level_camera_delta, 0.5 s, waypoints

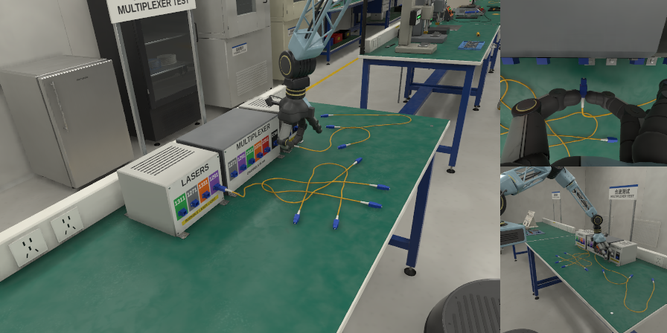R 104 526 1145, -6 99 10, 59 -5 81, 6, tips 0 -16 156, 30 126 155, 0 13 159, -30 126 156. Camera 585, -3 46 89, 100 7 0

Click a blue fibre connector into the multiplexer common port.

R476502516500500500494t500520487m500467475r500500500
